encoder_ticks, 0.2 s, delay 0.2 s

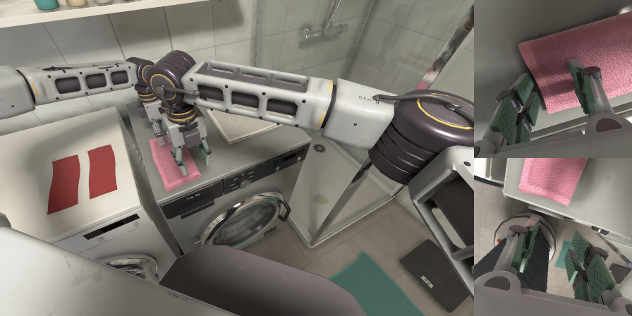R joints 91 -12 -89 78 -89 91 -138, 421 248 991, 0 0 -100, 73 -68 0, 49. L joints 97 65 -112 84 100 -77 -28, 582 460 882, -8 -8 -99, -69 -71 11, 53. Torso joints 339. Camera 102 28 1421, 63 20 -75, 30 -95 0
3081,1916,1035,2930,1031,3081,477,49,3151,2783,769,3000,3190,1170,1731,53,339

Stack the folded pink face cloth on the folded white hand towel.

3082,1917,1035,2930,1031,3081,478,49,3143,2781,769,2998,3188,1179,1731,53,339
